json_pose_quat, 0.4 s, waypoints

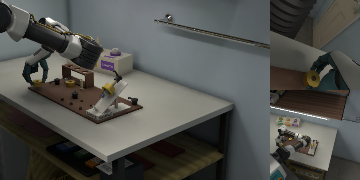R 347 -325 842, -1 0 -100, -5 100 0, 33, tips 15 22 124, 24 70 126, 7 70 125, -10 40 63, -21 39 57. Base. Camera -1463 -163 1469, 89 -29 -35, -31 -95 0
{"arm": {"position": [0.347, -0.325, 0.842], "rotation": [0.003, 0.026, -1.000, 0.000], "gripper": 0.033, "thumb": [0.015, 0.022, 0.124], "index": [0.024, 0.070, 0.126], "middle": [0.007, 0.070, 0.125], "ring": [-0.010, 0.040, 0.063], "little": [-0.021, 0.039, 0.057]}, "base": [0.000, 0.000, 0.000]}

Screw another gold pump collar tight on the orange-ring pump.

{"arm": {"position": [0.380, -0.371, 0.887], "rotation": [0.002, -0.088, -0.996, -0.002], "gripper": 0.018, "thumb": [0.016, 0.033, 0.122], "index": [0.023, 0.062, 0.125], "middle": [0.006, 0.065, 0.124], "ring": [-0.010, 0.040, 0.060], "little": [-0.021, 0.040, 0.053]}}
